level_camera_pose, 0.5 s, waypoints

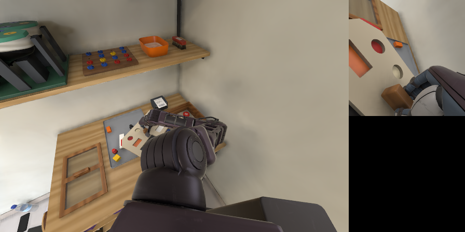R -164 580 410, 9 98 17, -89 0 46, 11, tips 13 27 104, 20 50 105, 5 50 106, -9 36 47, -18 35 42. Base. Head -83 49. Camera 754, 0 75 66, 100 0 0
R459645352509598517411500546011t500500500i500500500m500500500r500500500l500500500 B500500500 E500500

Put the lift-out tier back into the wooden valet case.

R499647383517598511440501580000t502518494i499490496m499491496r500499501
